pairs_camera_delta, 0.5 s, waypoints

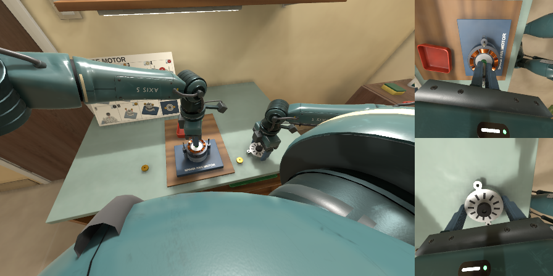R 220 51 597, 1 64 77, 22 75 -63, 77. L -40 11 493, 0 64 77, 0 77 -64, 7. Base. Head -29 50. Camera 506, 0 -64 -76

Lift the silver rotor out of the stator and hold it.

R: position x=+0 y=+0 z=+0 rotation rx=+0.0 ry=-0.1 rz=+0.1 grip=+20 | L: position x=-2 y=-49 z=-59 rotation rx=+0.1 ry=+0.0 rz=-0.1 grip=-7 | base forward=+0 left=+0 turn_left=+0.0 | head pan=+0.0 tilt=-0.1
